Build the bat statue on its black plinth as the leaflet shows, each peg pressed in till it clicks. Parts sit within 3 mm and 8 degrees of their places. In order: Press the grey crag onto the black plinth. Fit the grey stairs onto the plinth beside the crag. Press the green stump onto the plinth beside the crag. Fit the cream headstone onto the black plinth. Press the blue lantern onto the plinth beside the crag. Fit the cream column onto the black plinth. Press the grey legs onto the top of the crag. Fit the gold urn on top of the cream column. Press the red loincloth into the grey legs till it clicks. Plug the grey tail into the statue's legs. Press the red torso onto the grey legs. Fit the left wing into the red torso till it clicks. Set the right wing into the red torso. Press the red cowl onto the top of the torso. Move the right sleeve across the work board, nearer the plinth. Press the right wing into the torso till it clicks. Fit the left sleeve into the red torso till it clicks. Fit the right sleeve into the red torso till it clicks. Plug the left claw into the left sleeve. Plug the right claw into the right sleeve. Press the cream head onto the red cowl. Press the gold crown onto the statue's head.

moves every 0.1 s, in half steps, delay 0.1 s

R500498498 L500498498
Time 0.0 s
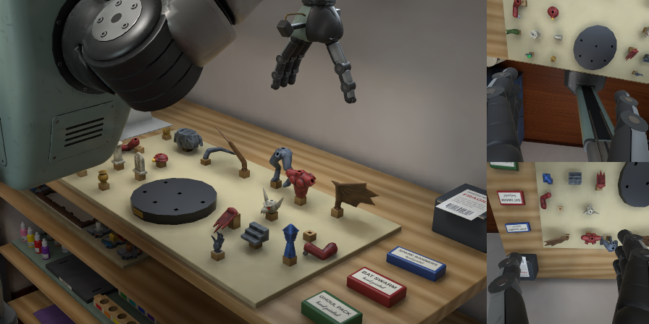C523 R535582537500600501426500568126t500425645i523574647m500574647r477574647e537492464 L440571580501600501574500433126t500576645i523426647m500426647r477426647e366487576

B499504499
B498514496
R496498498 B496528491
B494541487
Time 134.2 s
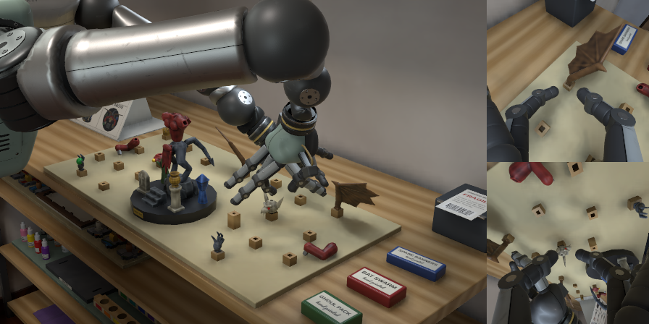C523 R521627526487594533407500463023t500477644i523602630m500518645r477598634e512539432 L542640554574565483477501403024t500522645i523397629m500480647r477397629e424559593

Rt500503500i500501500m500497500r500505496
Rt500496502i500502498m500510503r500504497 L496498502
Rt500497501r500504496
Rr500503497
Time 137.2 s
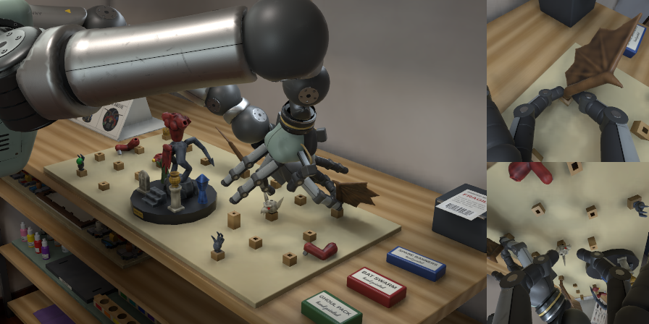C523 R520627526488594532407500463024t500478645i523602629m500520646r477602629e512539433 L549646552575564482476502403008t500514645i523398629m500488647r477398629e429567584

Lt500469480i500506505m500545465r500506505
Li500506505r500506505
Li500506505r500506505
Lt500471482i500507505r500507505
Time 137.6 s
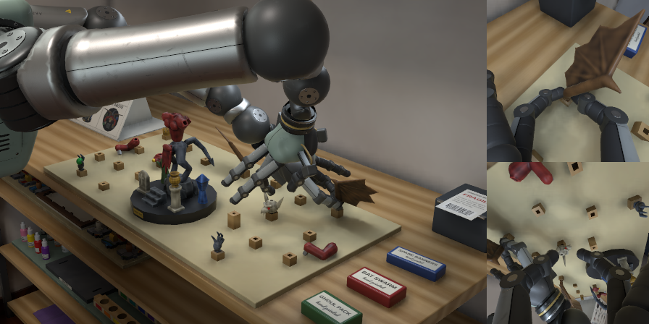C523 R520627526488594532407500463024t500478645i523602629m500520646r477602629e512539433 L550647552575564482476502403005t500512644i523405635m500489646r477404635e429567584

Li500507504
L494494501
L494486501i500505503r500504503
L494474501i500507504r500505503
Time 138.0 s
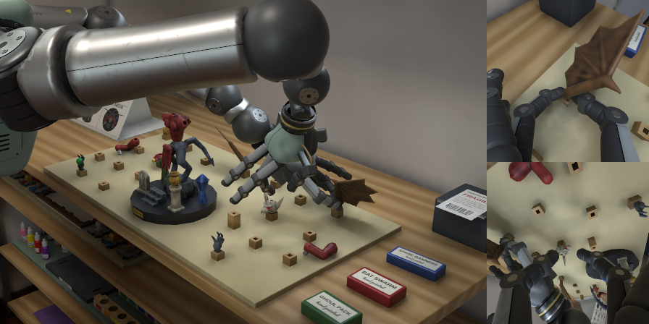C523 R520627526488594532407500463024t500478645i523602629m500520646r477602629e512539433 L550646552575564482476502403005t500512644i523413640m500489646r477411639e429567584

L492456503498500502500
L484450504499502506500r500501500
L471446507495504513500t500476487i500504502m500540473r500502501
L453446513494504519500t500482491i500505502m500533480r500505502
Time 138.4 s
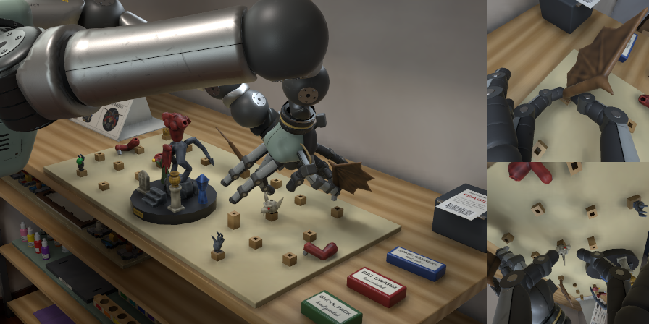C523 R520627526488594532407501463024t500478645i523602629m500520646r477602629e512539433 L547638552573566481475500403004t500511643i523419644m500489646r477415642e428561587

L436442521492504521500t500487494m500527485r500506503
L424442523491506525500t500483492m500531481r500504502
L420442523491506527500t500480490m500535477r500503501
L418442524491506527500t500476487m500539473
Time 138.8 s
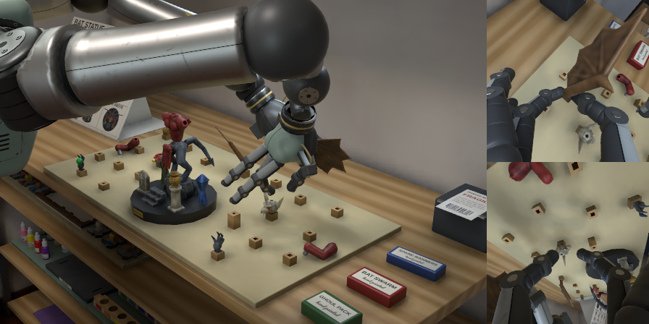C523 R520627526488594532407500463024t500478645i523602629m500520646r477602629e512539433 L533626557560576475473490404005t500512644i523423646m500489646r477420645e422548596

L416444524491508527500t500474485m500542469
L416448524491508529500t500471482i500499500m500545464r500501500
L416448524491506529500t500471483
L416450522491506529500t500472483
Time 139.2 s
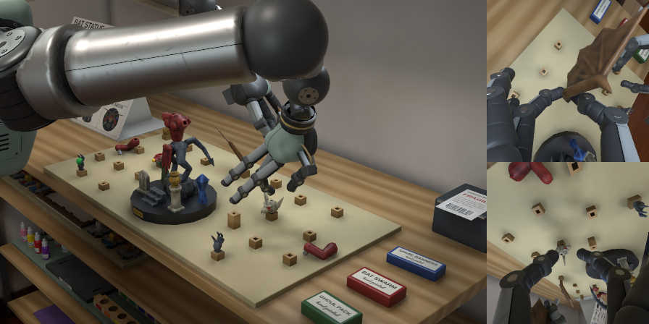C523 R520627526488594532407500463024t500478645i523602629m500520646r477602629e512539433 L515615562542585468472479406004t500511643i523423646m500489646r477423645e413536603

L414452522493506529500
L414454522493506529500
L416458522493506527500
L424466519495506525500
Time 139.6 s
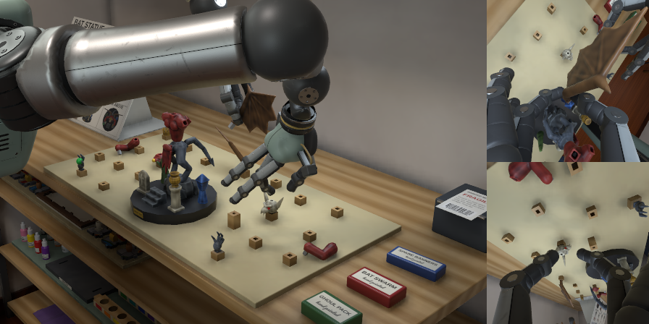C523 R520627526488594532407500463024t500478645i523602629m500520646r477602629e512539433 L497605566523590462474468409004t500511643i523422646m500489646r477423645e405526606

L433476514497504523500
L443482511498504518500
L455492507498504514500
L468500502497502510500t500475486m500544467
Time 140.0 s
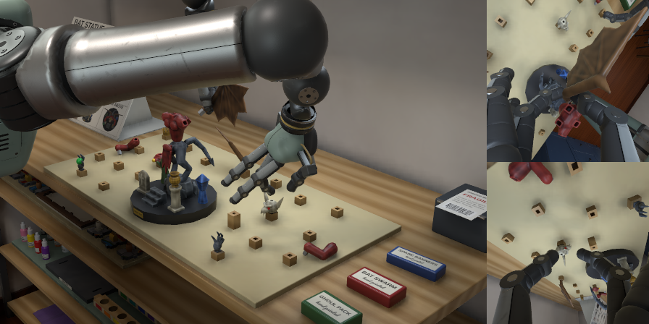C523 R520627526488594532407500463024t500478645i523602629m500520646r477602629e512539433 L483600569509591460477463410004t500511643i523422646m500489646r477423645e400520607

L482500500t500480490i500501500m500538475r500502501
L492498501500500502500t500485494i500503501m500530482r500505502
L496498500t500489496i500502500m500526486r500503501
Lr500500501
